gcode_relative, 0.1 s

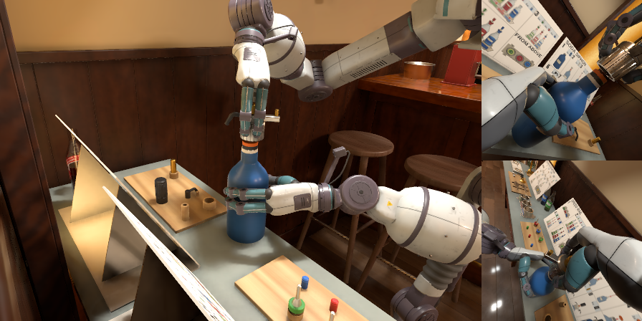R 568 -246 289, 1 -1 -100, 42 91 -1, 43, tips 22 24 153, 30 88 155, 6 87 154. L 572 -254 128, 46 -87 -17, -88 -47 0, 88, tips 22 -6 153, 31 -113 155, 7 -114 154. Base. Camera 845 367 498, -35 -85 -40, -93 36 3

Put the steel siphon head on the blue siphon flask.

T1 G91 G1 X0.8 Y-0.5 Z-1.5 A0.4 B0.5 C0.0 S28.1
T2 G91 G1 X0.0 Y0.0 Z0.0 A0.0 B0.0 C0.0 S73.0
